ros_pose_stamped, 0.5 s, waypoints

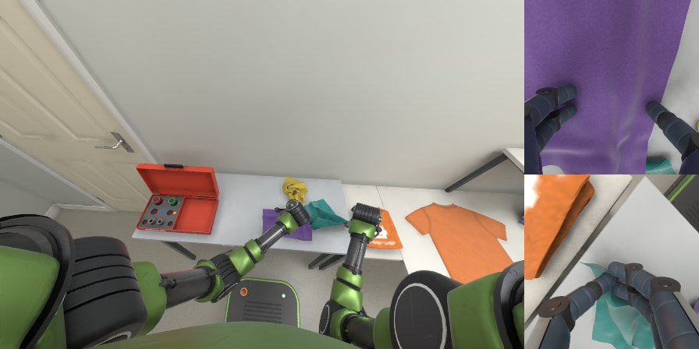R 433 -388 75, 0 0 -100, -71 70 0, 0, tips 0 -5 145, 12 5 148, -12 6 147. L 462 -109 17, 0 0 -100, 100 1 0, 72, tips 0 45 146, 12 -44 146, -12 -44 147. Base. Camera 105 5 881, 59 5 -81, 8 -100 0
right_pose: {position: {x: 0.4332, y: -0.3881, z: 0.0745}, orientation: {x: 0.386, y: -0.922, z: 0.001, w: 0.001}}
right_gripper: {position: 0.0000}
right_thumb: {thumb_x: 0.0000, thumb_y: -0.0047, thumb_z: 0.1450}
right_index: {index_x: 0.0115, index_y: 0.0050, index_z: 0.1475}
right_middle: {middle_x: -0.0115, middle_y: 0.0057, middle_z: 0.1467}
left_pose: {position: {x: 0.4616, y: -0.1087, z: 0.0174}, orientation: {x: -0.703, y: -0.711, z: 0.001, w: 0.002}}
left_gripper: {position: 0.0724}
left_thumb: {thumb_x: 0.0000, thumb_y: 0.0451, thumb_z: 0.1456}
left_index: {index_x: 0.0115, index_y: -0.0443, index_z: 0.1465}
left_middle: {middle_x: -0.0115, middle_y: -0.0445, middle_z: 0.1468}
base: {forward: 0.0000, left: 0.0000, turn_left: 0.000}

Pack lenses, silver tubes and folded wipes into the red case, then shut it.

right_pose: {position: {x: 0.4369, y: -0.4130, z: 0.0866}, orientation: {x: 0.358, y: -0.934, z: 0.000, w: 0.002}}
right_thumb: {thumb_x: 0.0000, thumb_y: 0.0160, thumb_z: 0.1330}
right_index: {index_x: 0.0115, index_y: -0.0140, index_z: 0.1381}
right_middle: {middle_x: -0.0115, middle_y: -0.0111, middle_z: 0.1385}
left_pose: {position: {x: 0.4616, y: -0.1086, z: 0.0162}, orientation: {x: -0.703, y: -0.712, z: -0.002, w: -0.001}}
left_gripper: {position: 0.0721}
left_thumb: {thumb_x: 0.0000, thumb_y: 0.0447, thumb_z: 0.1458}
left_index: {index_x: 0.0115, index_y: -0.0439, index_z: 0.1469}
left_middle: {middle_x: -0.0115, middle_y: -0.0444, middle_z: 0.1465}
